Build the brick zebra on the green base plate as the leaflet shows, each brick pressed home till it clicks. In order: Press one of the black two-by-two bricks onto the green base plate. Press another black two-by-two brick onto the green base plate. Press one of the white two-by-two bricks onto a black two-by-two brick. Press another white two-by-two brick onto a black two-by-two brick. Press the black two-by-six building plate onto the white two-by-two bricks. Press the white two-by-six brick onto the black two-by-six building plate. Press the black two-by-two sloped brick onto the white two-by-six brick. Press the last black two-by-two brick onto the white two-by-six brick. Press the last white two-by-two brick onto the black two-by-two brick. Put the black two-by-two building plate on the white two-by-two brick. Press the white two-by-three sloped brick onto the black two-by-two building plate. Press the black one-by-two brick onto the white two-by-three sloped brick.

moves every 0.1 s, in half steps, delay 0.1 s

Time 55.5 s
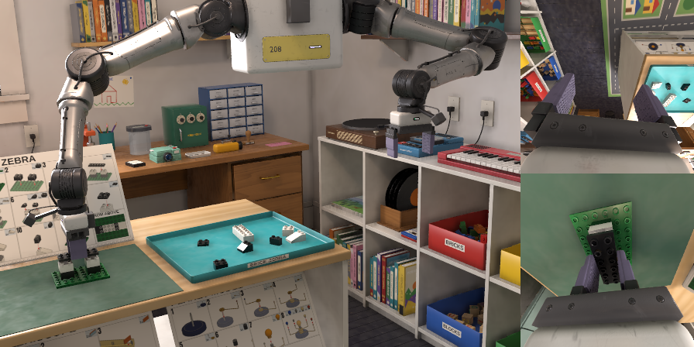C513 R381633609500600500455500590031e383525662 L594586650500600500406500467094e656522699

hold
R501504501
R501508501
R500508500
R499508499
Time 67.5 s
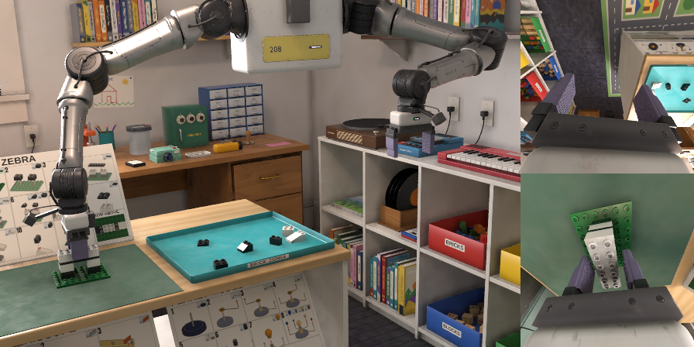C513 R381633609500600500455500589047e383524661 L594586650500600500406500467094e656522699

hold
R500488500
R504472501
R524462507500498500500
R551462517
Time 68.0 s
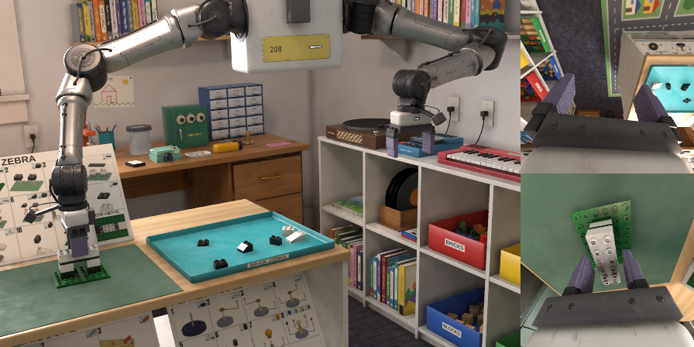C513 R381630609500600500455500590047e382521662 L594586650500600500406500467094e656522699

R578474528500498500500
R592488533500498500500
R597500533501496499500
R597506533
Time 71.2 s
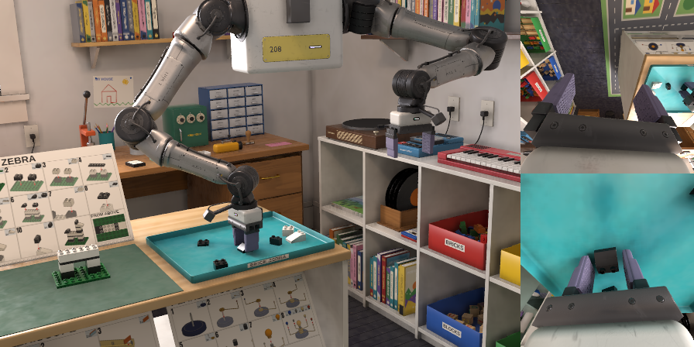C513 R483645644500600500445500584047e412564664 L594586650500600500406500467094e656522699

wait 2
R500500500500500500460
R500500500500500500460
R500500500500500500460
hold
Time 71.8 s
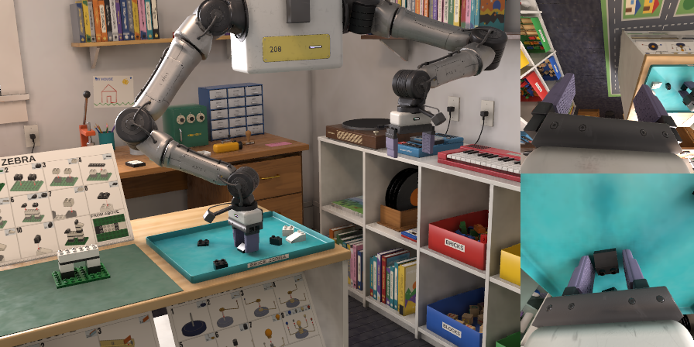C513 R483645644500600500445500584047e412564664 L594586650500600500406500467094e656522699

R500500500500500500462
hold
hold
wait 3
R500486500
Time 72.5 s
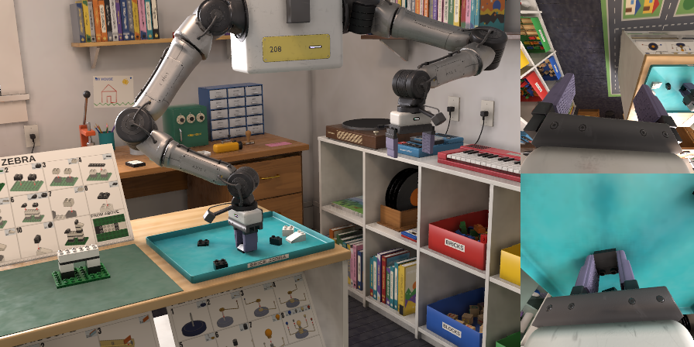C513 R483645644500600500445500584031e412564664 L594586650500600500406500467094e656522699

R496470499
R477454491
R458446485
R432450477500502500500
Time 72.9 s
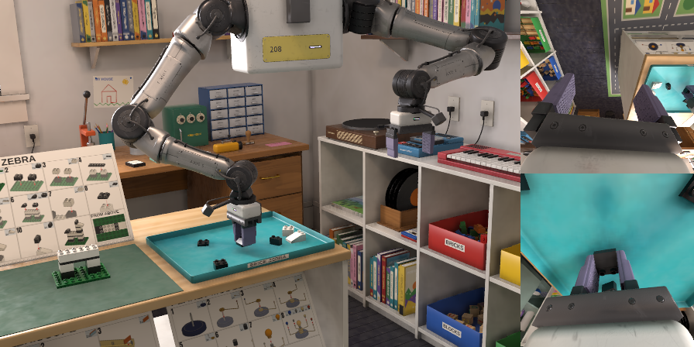C513 R482639644500600500445500584031e409561663 L594586650500600500406500467094e656522699

R415462468
R404474465500504500500
R401482465
R401486465500502500500
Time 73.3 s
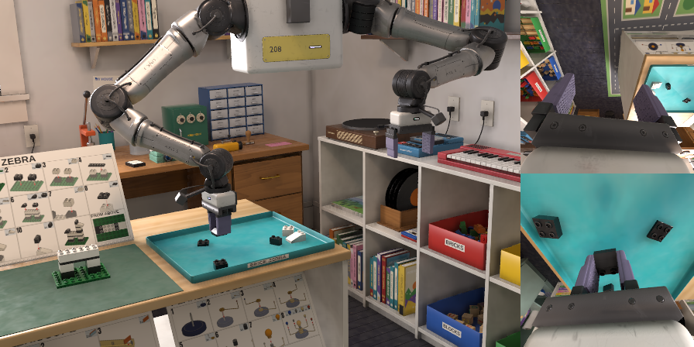C513 R464631637500600500447500585031e396547661 L594586650500600500406500467094e656522699

R401488462500502500500
R400488464500504500500
R401488465
R401488465500502500500
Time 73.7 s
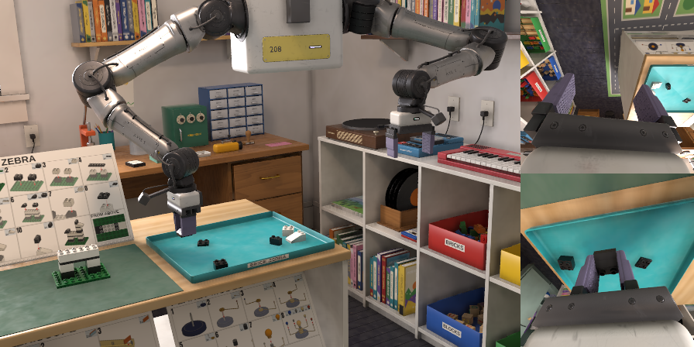C513 R443628629500600500448500586031e386532661 L594586650500600500406500467094e656522699

R400488464500504500500
R400488464
R401488465499502501500
R401488465499502501500
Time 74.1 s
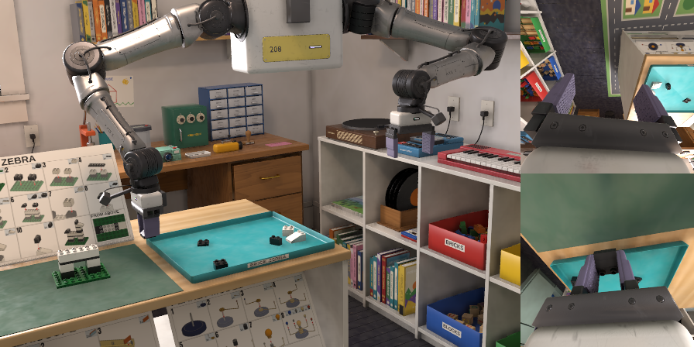C513 R421625622500600500450500587031e381519662 L594586650500600500406500467094e656522699

R401488465500504500500
R400488464
R403490464500502500500
R403490464500502500500
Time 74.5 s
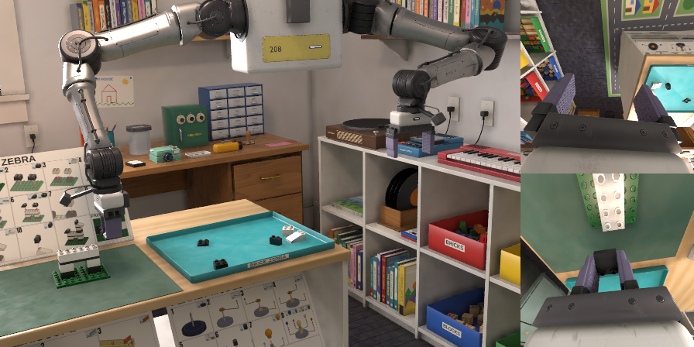C513 R396622613500600500452500588031e379513662 L594586650500600500406500467094e656522699

R403494464499502501500
R410502468500502503500
R424510474501504501500
R453520484
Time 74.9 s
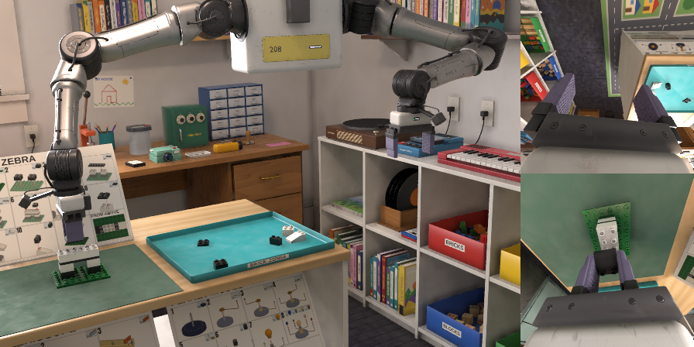C513 R378621606500600500454500589031e380515661 L593586650500600500406500467094e656522699

R479524493
R493520499499500501500
R500512500
hold
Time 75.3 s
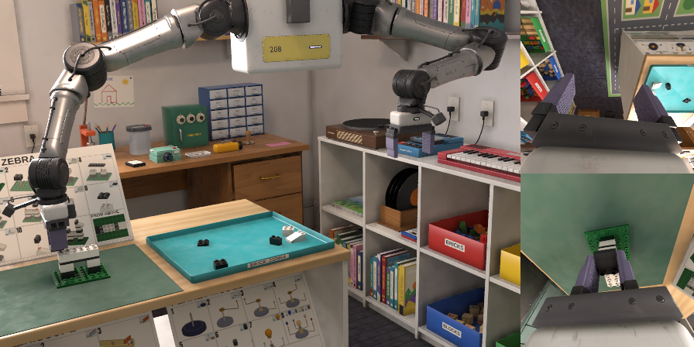C513 R371626604500600500455500589031e382522661 L594586650500600500406500467094e656522699

R500502500
hold
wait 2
R501504501
R503508503
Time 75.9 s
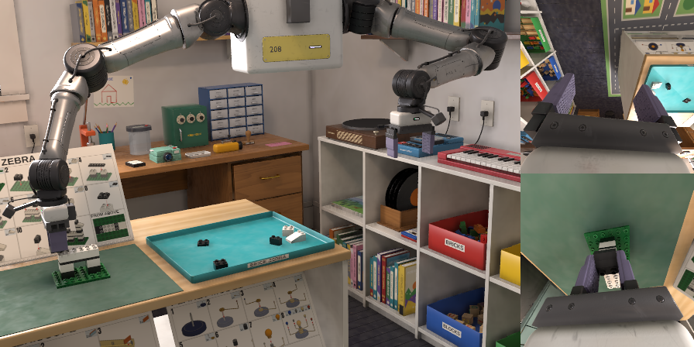C513 R371626604500600500455500589031e383522661 L594586650500600500406500467094e656522699

R501508501
R499508499
R500512500
R503514503
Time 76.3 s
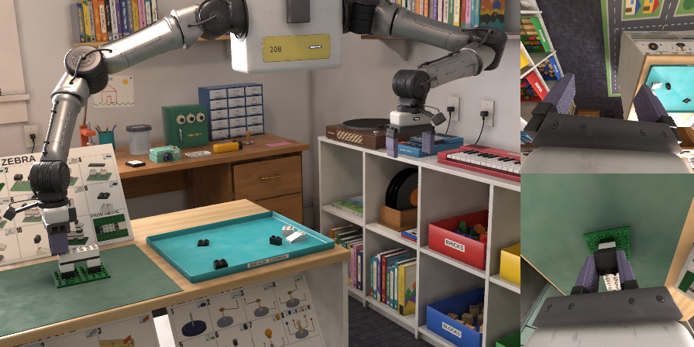C513 R371628604500600500455500589031e383524661 L594586650500600500406500467094e656522699

R503510503
R503510503
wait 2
R501506501
R500502500500500500516
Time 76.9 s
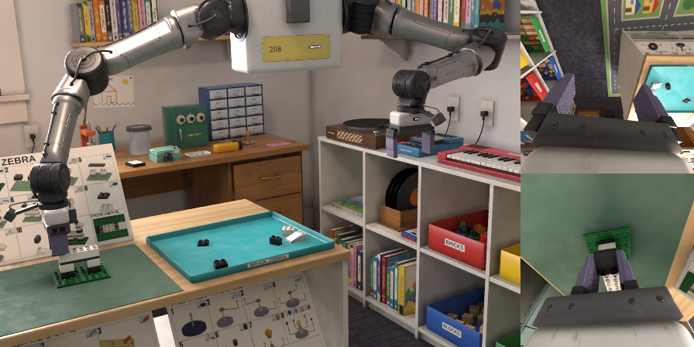C513 R371628604500600500455500589031e383524661 L593586650500600500406500467094e656522699

hold
hold
hold
R500500500
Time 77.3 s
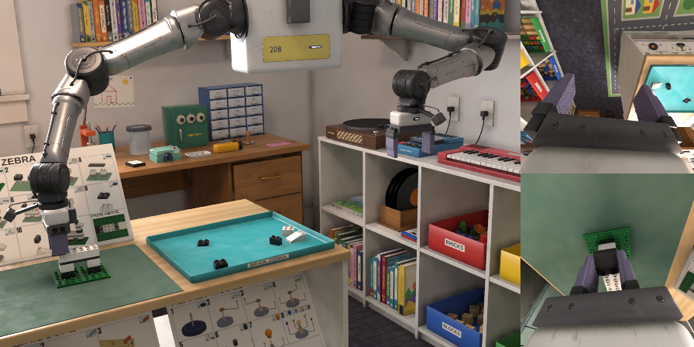C513 R371628604500600500455500589037e383524660 L594586650500600500406500467094e656522699

hold
hold
hold
hold
R500490500
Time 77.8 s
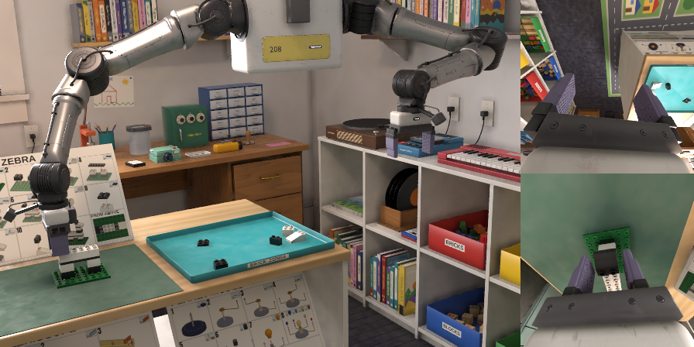C513 R371628604500600500455500589047e383524660 L594586650500600500406500467094e656522699

R503478500500502500500
R513464502500508500500
R530460502500516500500
R551468503500526500500
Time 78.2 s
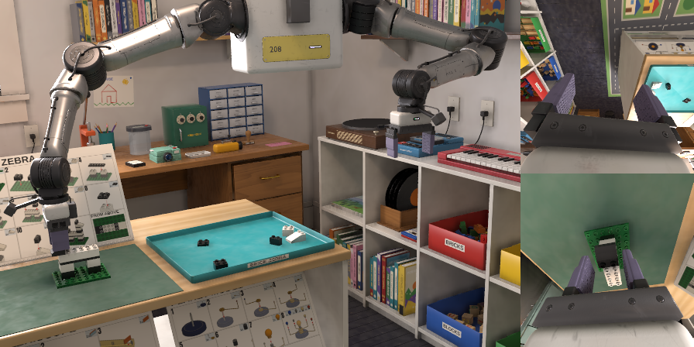C513 R373624604500600500458500591047e382519661 L594586650500600500406500467094e656522699

R571480506500534500500
R579494506501538499500
R579502506501538499500
R579508506500538500500
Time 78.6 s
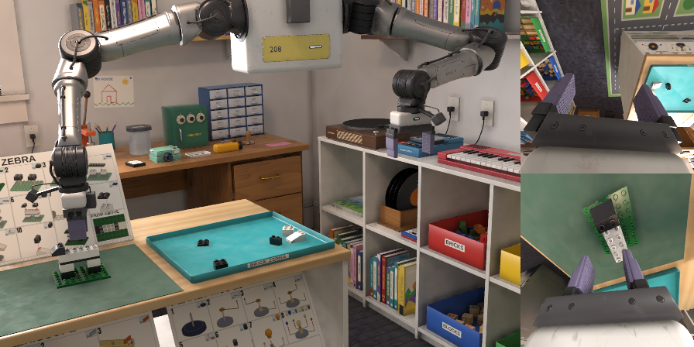C513 R386619605500600500480500598047e380513661 L594586650500600500406500467094e656522699

R579510506500538500500
R579514506500538500500
R578514505499538499500e511524489
R579514506500538497500
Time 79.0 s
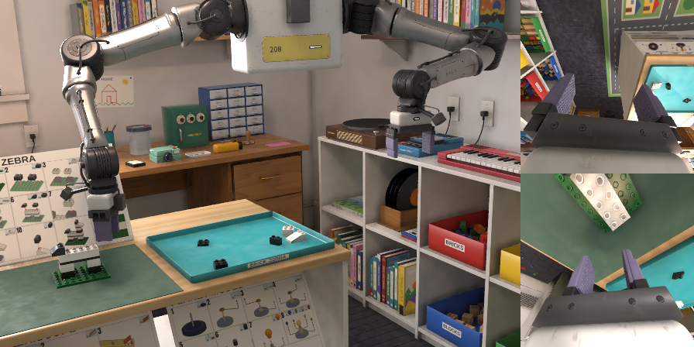C513 R403621607499600500508500600047e381517660 L594586650500600500406500467094e656522699

R578510505501538499500
R579512506500538500500
R579514506500538500500
R578514508500538500500
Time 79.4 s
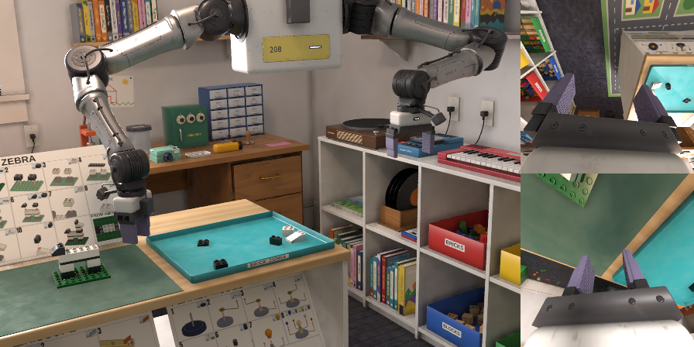C513 R421624608500600500536500593047e384524658 L594586650500600500406500467094e656522699

R578512508500538500500
R578512505500538500500
R579512506500538500500
R579514506500538500500
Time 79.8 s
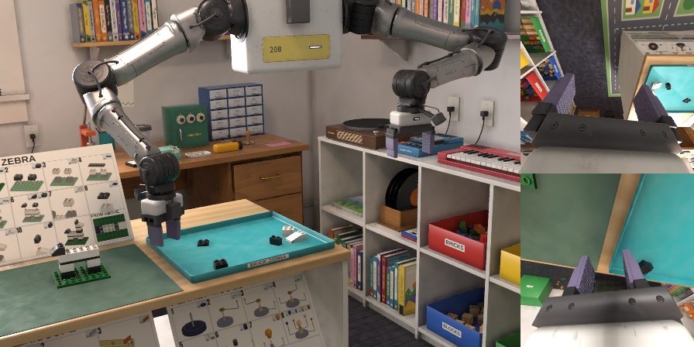C513 R440627610500600500564500577047e392537656 L594586650500600500406500467094e656522699

R578514508500538500500
R578514508500538500500
R576516506500538500500
R571518503500536500500
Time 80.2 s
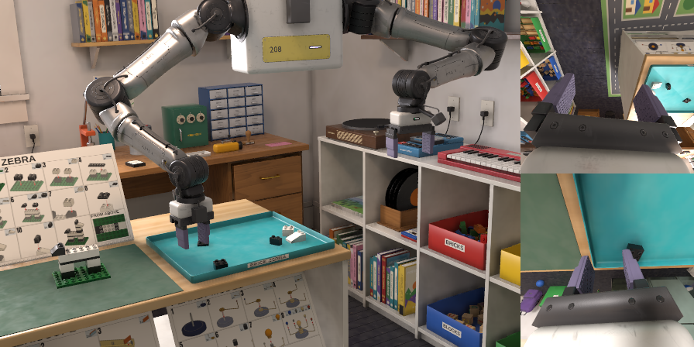C513 R455630611500600500581500558047e398545655 L594586650500600500406500467094e656522699

R561518505500536500500
R540516503499532499500
R518516502499524499500
R504510501500512500500
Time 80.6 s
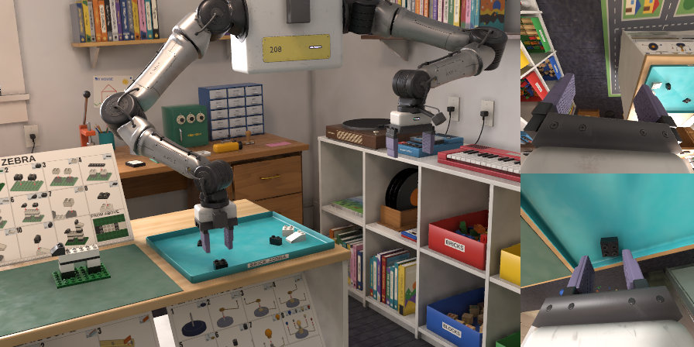C513 R468633612500600500594500534047e406555655 L594586650500600500406500467094e656522699

hold
R500500500
hold
R500502500
R499510499
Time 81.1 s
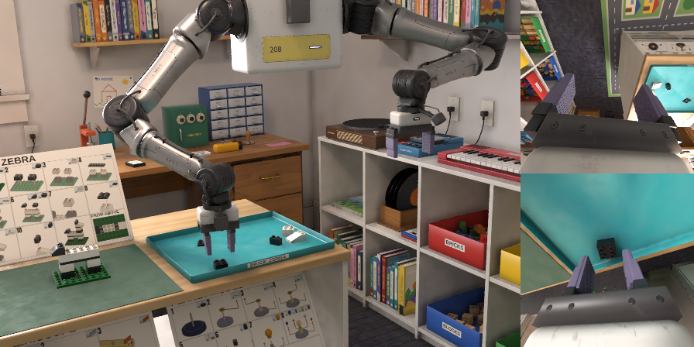C513 R469635612500600500596500529047e408556656 L594586650500600500406500467094e656522699

R499520499
R500532500
R500538500500502500500
R500534500
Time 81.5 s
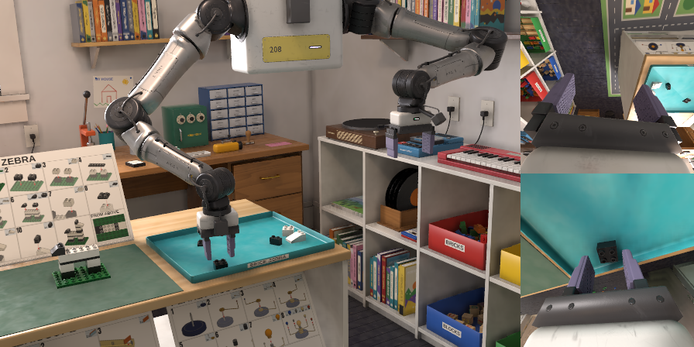C513 R468639612500600500596500529047e409558656 L594586650500600500406500467094e656522699

R500526500
R500516500
R500510500
hold
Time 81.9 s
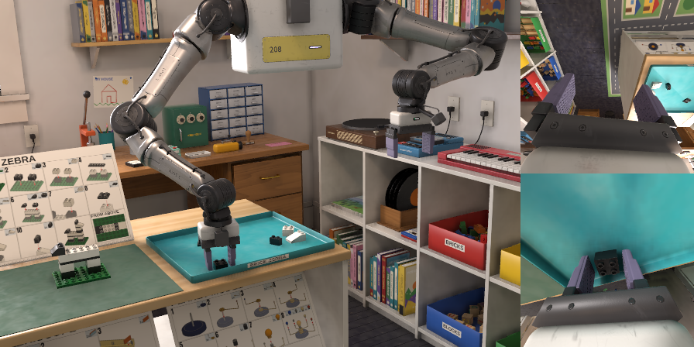C513 R469645612500600500596500529047e412561657 L594586650500600500406500467094e656522699

hold
R500500500500500500460
R500500500500500500460
R500500500500500500460
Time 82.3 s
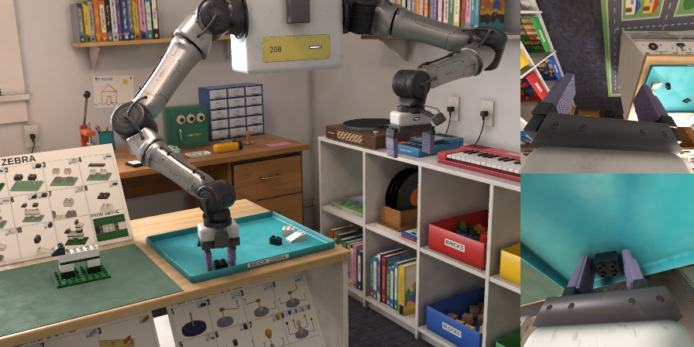C513 R468646612500600500596500529047e412561657 L594586650500600500406500467094e656522699

R500498500500500500460
R500500500500500500465
R500500500
hold
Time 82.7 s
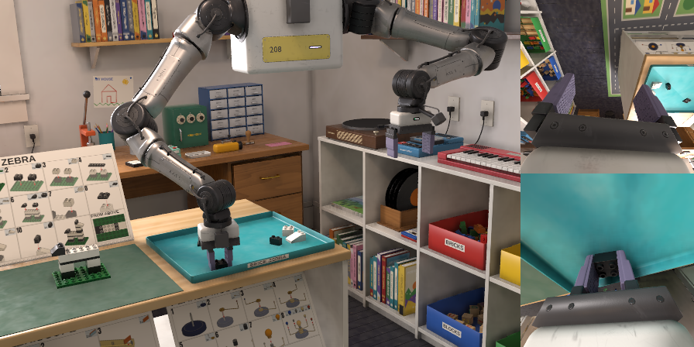C513 R468646612500600500596500529031e412561657 L594586650500600500406500467094e656522699

hold
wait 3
R500490500
R499476499
R487462498500506500500
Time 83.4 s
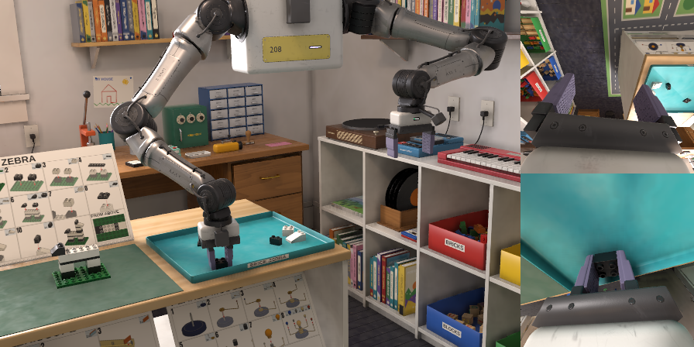C513 R468644612500600500596500529031e412560657 L594586650500600500406500467094e656522699

R475452500500514500500e465466498
R455452502501524499500
R438458499501532499500
R428466501500536500500
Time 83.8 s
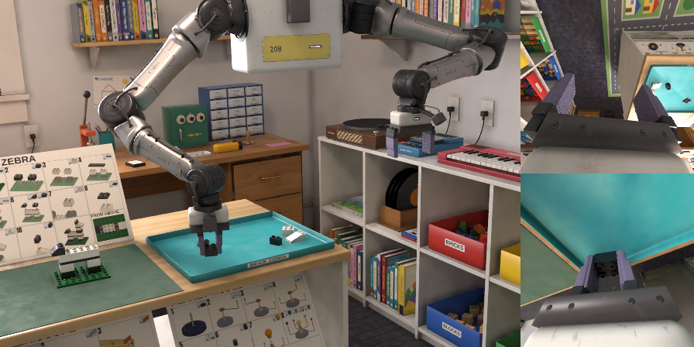C513 R461634612500600500599500515031e404554657 L594586650500600500406500467094e656522699

R425474501500536500500
R422480501500536500500
R422482501500538500500
R421484502500536500500
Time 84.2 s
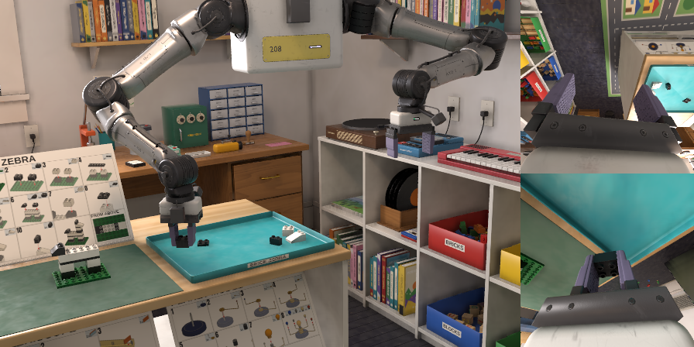C513 R444628612500600500599500487031e394544661 L594586650500600500406500467094e656522699

R419486501500536500500
R419486501500536500500
R421486502501536501500
R422486501501536501500
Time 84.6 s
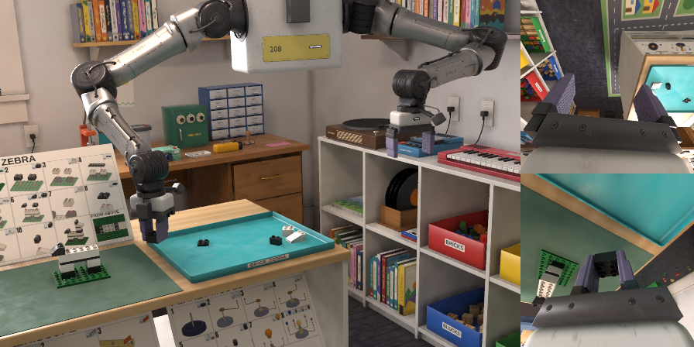C513 R427625612500600500592500460031e386534665 L594586650500600500406500467094e656522699

R421486499500536500500
R419486501500536500500
R419486501500538500500
R421488502500538500500
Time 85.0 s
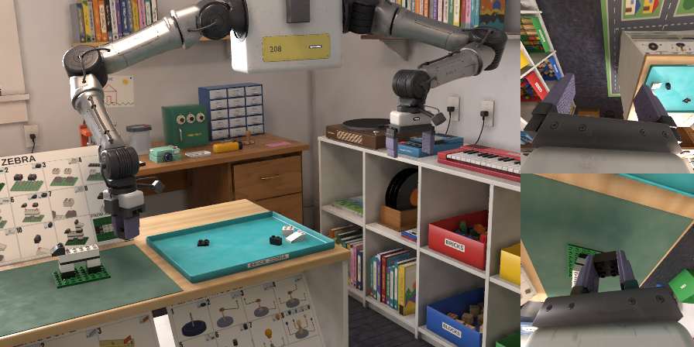C513 R409622612500600500577500437031e381523666 L594586650500600500406500467094e656522699

R422488501500536500500
R428490501500536500500
R436494501500534500500
R456500501500530500500
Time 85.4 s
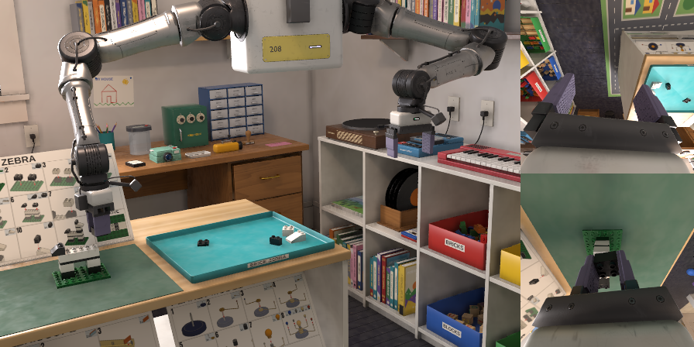C513 R393620612500600500557500418031e378514666 L594586650500600500406500467094e656522699

R476506501500524500500
R492508500500512503500
R497508500
R500506500500500500500
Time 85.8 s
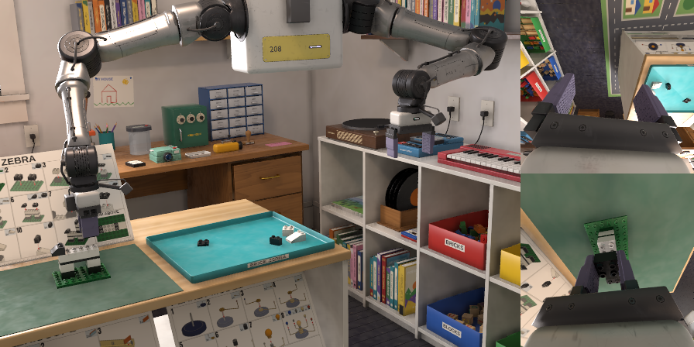C513 R388621613500600500544500410031e378514667 L594586650500600500406500467094e656522699

hold
hold
R501498499
hold
hold
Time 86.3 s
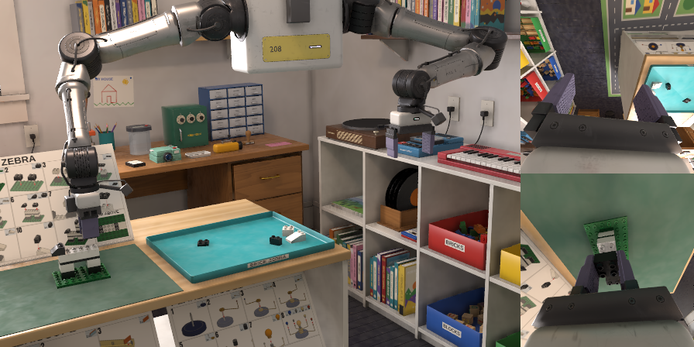C513 R388621613500600500545500410031e378515667 L594586650500600500406500467094e656522699

hold
R500510500
R501520501
R501526501500502500500
R500524503
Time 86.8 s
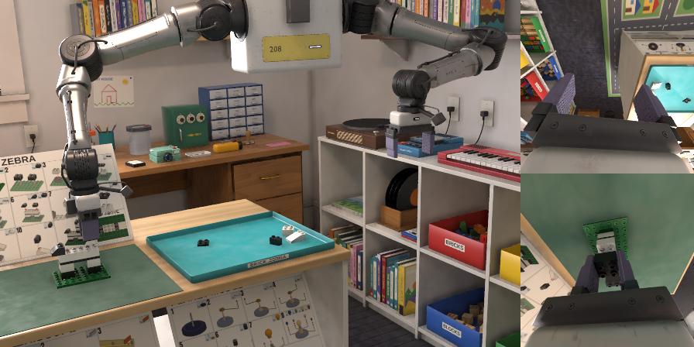C513 R388623612500600500545500411031e378517667 L594586650500600500406500467094e656522699

R500516500
R500510500
R499508499
R499508499
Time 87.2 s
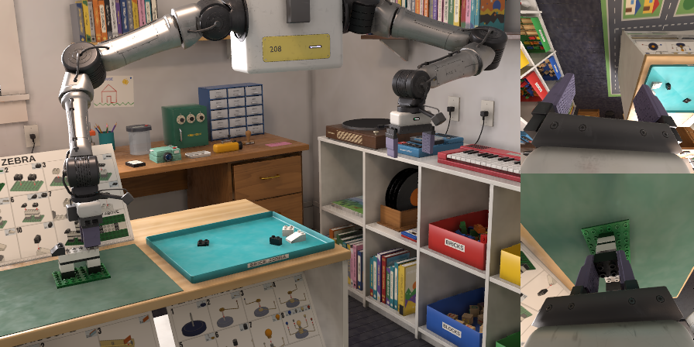C513 R388627613500600500544500410031e379521668 L594586650500600500406500467094e656522699

R501512501
R504518504
R503518506
hold
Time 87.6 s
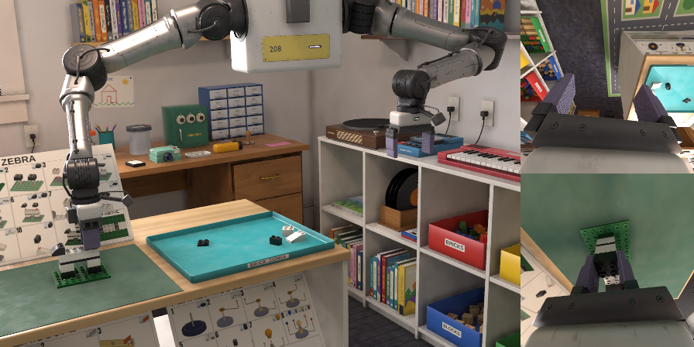C513 R388629612500600500544500410031e380523668 L593586650500600500406500467094e656522699

hold
R501508504
R501502501501500499515
R500502500
hold
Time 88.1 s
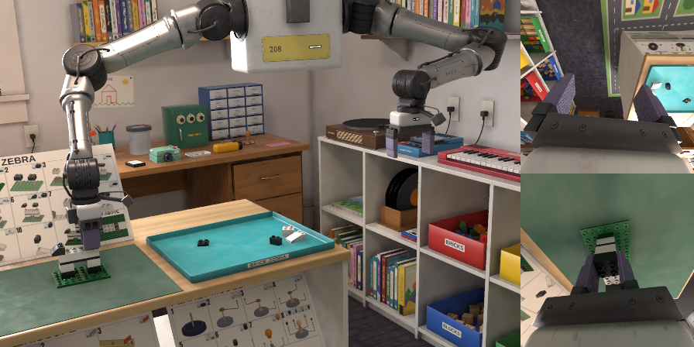C513 R388628612500600500544500410031e380523668 L594586650500600500406500467094e656522699

hold
hold
hold
hold
